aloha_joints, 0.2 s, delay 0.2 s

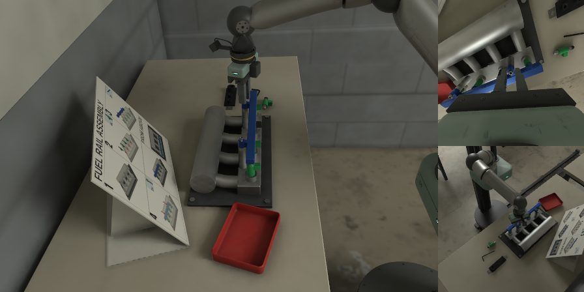R joints 55 52 62 77 -45 77 -153, 604 -217 151, 0 0 -100, -34 -94 0, 18. Torso joints 516. Camera 542 708 729, 12 -77 -63, -99 -10 -8
[0.957, 0.902, 1.079, 1.345, -0.789, 1.344, -2.675, 0.16, 0.516]

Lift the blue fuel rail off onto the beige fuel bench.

[0.953, 0.882, 1.073, 1.343, -0.769, 1.350, -2.617, 0.16, 0.516]
